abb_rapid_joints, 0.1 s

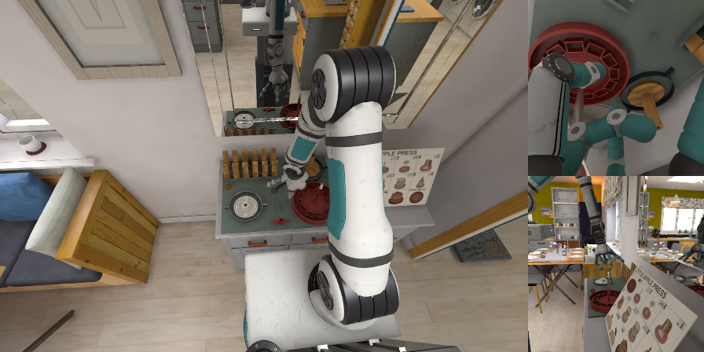R joints -5 36 128 -59 10 88, 497 4 188, 19 -13 -97, 88 -41 23, 102, tips 0 -30 147, 110 -36 130, 69 94 130, -18 25 146, 20 7 94. Torso joints 929. Base. Camera 13 181 1017, 55 -5 -83, -9 -100 0
MoveAbsJ [-5.3,36.3,127.8,-58.7,10.1,88.3], vmax, fine, tool0;
g_MoveTo 102.3;
Set_thumb [0.0,-30.5,146.6];
Set_index [110.0,-35.8,130.3];
Set_middle [68.5,93.8,130.0];
Set_ring [-18.2,24.7,146.4];
Set_little [20.1,6.5,93.7];
Set_torso [928.9];
Set_base [0.0,0.0,0.0];

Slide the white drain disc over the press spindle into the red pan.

MoveAbsJ [-8.4,37.4,128.6,-80.6,10.8,92.6], vmax, fine, tool0;
Set_index [111.7,-36.5,129.6];
Set_middle [68.5,94.9,129.7];
Set_ring [-17.3,25.4,146.3];
Set_little [20.1,6.5,93.3];
Set_base [0.0,0.1,0.0];
